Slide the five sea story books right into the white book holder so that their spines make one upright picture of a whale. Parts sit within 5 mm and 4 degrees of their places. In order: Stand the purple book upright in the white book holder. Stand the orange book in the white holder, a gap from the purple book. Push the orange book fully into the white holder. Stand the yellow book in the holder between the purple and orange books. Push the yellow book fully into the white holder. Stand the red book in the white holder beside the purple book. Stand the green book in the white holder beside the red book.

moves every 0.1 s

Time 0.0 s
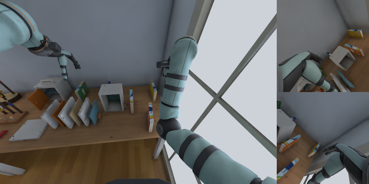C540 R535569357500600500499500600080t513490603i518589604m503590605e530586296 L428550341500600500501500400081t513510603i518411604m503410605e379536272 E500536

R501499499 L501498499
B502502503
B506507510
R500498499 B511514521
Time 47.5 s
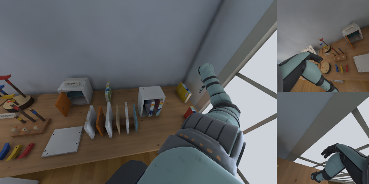C542 R633614379500600500597500474057t513505604i518574605m504574605e603582311 L371549259500600500571500429081t513510603i518411604m503410605e384535174 E455540

B453462561
B451460564
B452459565
B453460564
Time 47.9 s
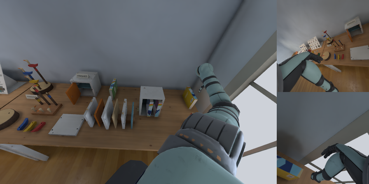C542 R632614380500600500597500474057t513505604i518574605m504574605e601582313 L370549259500600500571500429081t513510603i518411604m503410605e382536176 E455540

B455463560
B459467554
B465472545
B472478536
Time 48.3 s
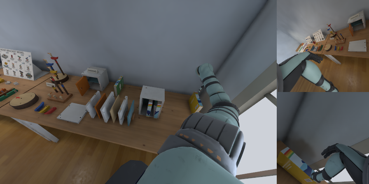C542 R632615379499600500597501474057t513505604i518574605m504574605e599582312 L369548259500600500571500429081t513510603i518411604m503410605e381536175 E455540

B481485525
B490492513
hold
hold
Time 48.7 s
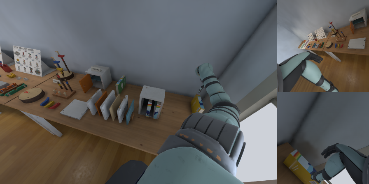C542 R631615379499600500597501474057t513505604i518574605m504574605e599582312 L369548259500600500571500430081t513510603i518411604m503410605e381536175 E455540

hold
hold
hold
hold
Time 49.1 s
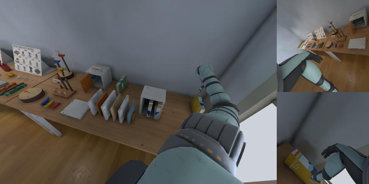C542 R633614379500600500597500474057t513505604i518574605m504574605e602582312 L370549259500600500571500429081t513510603i518411604m503410605e383535175 E455540

hold
hold
hold
hold
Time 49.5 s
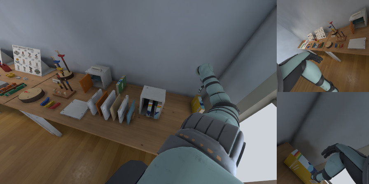C542 R632614379500600500597500474057t513505604i518574605m504574605e601582312 L370549259500600500571500429081t513510603i518411604m503410605e382536175 E455540

R502504498
R503512497
R505521496
R506526495501501500500
